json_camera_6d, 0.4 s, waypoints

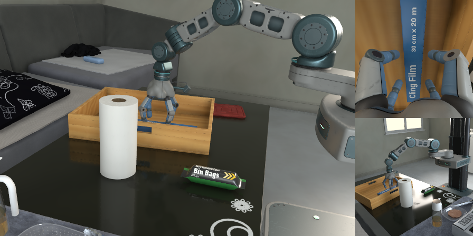R -75 4 1268, -11 93 34, -79 13 -60, 98, tips 0 -59 157, 59 0 157, 0 58 157, -59 0 157. Camera 525, 7 -93 -35
{"arm": {"position": [-0.075, 0.004, 1.268], "rotation": [0.603, 0.333, -0.725, -0.790, 0.126, -0.600], "gripper": 0.098, "thumb": [0.000, -0.059, 0.157], "index": [0.059, 0.000, 0.157], "middle": [0.000, 0.058, 0.157], "ring": [-0.059, 0.000, 0.157]}}

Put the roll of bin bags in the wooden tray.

{"arm": {"position": [-0.039, -0.036, 1.190], "rotation": [0.589, 0.328, -0.739, -0.802, 0.121, -0.585], "gripper": 0.102, "thumb": [0.000, -0.060, 0.157], "index": [0.061, 0.000, 0.157], "middle": [0.000, 0.060, 0.157], "ring": [-0.061, 0.000, 0.157]}}
